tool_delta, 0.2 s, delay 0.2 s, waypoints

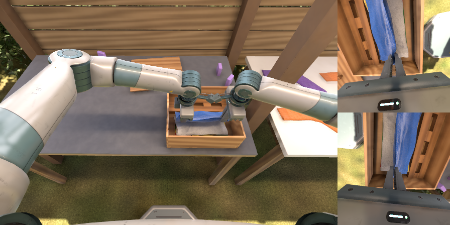R 249 635 418, 0 99 15, 1 -15 99, 5. L 66 634 420, 0 99 16, -1 16 -99, 10. Base. Head 0 54. Camera 754, 0 81 58, 100 0 0

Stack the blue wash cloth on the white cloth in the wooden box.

R500478524499500500495 L500522525500500500496 B500499500 E499500
